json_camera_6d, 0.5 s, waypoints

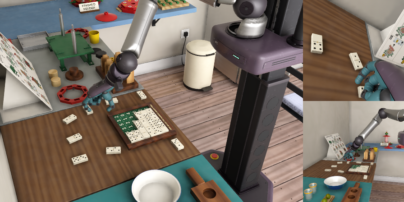R -205 38 1354, -2 81 58, -100 1 -4, 38, tips 15 10 114, 15 83 115, 6 44 74, -10 40 65, -21 40 59. Base. Camera 869, 3 -81 -58
{"arm": {"position": [-0.205, 0.038, 1.354], "rotation": [0.040, 0.585, -0.810, -0.999, 0.011, -0.042], "gripper": 0.038, "thumb": [0.015, 0.010, 0.114], "index": [0.015, 0.083, 0.115], "middle": [0.006, 0.044, 0.074], "ring": [-0.010, 0.040, 0.065], "little": [-0.021, 0.040, 0.059]}, "base": [0.000, 0.000, 0.000]}

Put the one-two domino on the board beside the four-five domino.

{"arm": {"position": [-0.309, 0.045, 1.346], "rotation": [0.697, 0.431, -0.573, -0.716, 0.388, -0.580], "gripper": 0.038, "thumb": [0.015, 0.011, 0.114], "index": [0.014, 0.083, 0.115], "middle": [0.006, 0.044, 0.074], "ring": [-0.010, 0.040, 0.066], "little": [-0.021, 0.039, 0.060]}, "base": [0.000, 0.000, 0.000]}
